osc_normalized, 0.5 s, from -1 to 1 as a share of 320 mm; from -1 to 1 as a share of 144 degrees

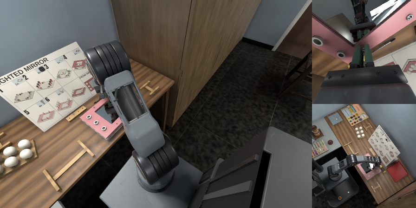R 528 -174 838, 0 1 -100, 53 85 1, 8. Base. Head -55 53. Camera -17 106 1454, 35 -50 -80, -82 -57 0

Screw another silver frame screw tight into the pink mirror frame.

[0.002, 0.000, -0.011, 0.000, 0.000, 0.000, 0.99, 0.000, 0.000, 0.000, 0.000, 0.000]
